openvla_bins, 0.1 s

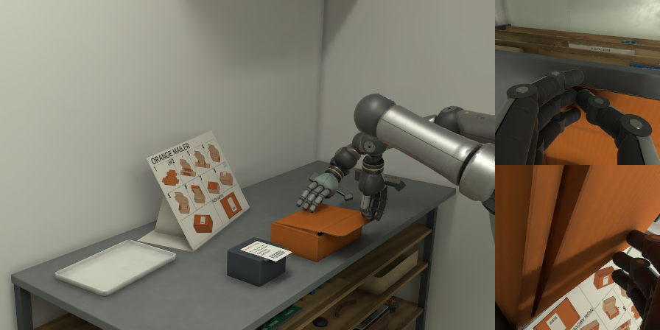R 187 149 1942, -59 73 -34, -8 -47 -88, 73, tips 0 -46 145, 23 56 146, 0 45 147, -23 45 147. L 361 144 1800, 4 89 46, -62 38 -69, 0, tips 0 7 144, 23 -4 146, 0 -7 147, -23 -2 146. Base. Camera 721, 2 -96 -27

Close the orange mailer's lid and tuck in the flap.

129 128 128 128 128 128 153 128 128 128 128 128 128 128 128 128 128 129 128 131 133 127 128 129 128 0 128 128 128 128 128 128 128 128 128 128 128 128 128 128 128
